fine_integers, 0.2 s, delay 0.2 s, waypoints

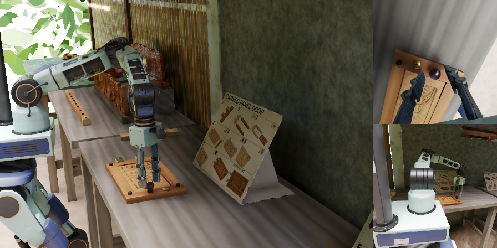R 409 -371 68, 0 1 -100, -74 -67 -1, 52. Base. Camera 235 -1980 686, 18 95 -26, 98 -20 -5
40865,-37055,6818,-28654,12720,-8,5245,0,0,0

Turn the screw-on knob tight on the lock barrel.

39903,-36867,9621,-28644,12648,-131,5243,15,20,0
